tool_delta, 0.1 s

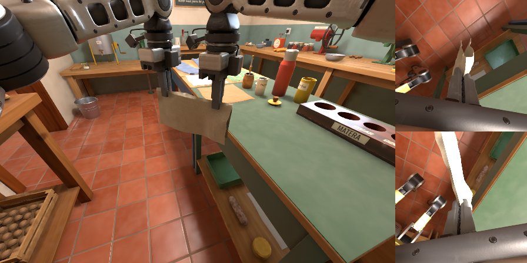R 50 161 349, 0 100 0, 50 -1 87, 2. L -96 162 436, 0 100 -1, 51 0 86, 2. Base. Head 3 36. Camera 1113, 0 58 81, 100 0 0

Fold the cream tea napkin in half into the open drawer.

R500500500500500501498 L500500500500500500498 B500500436
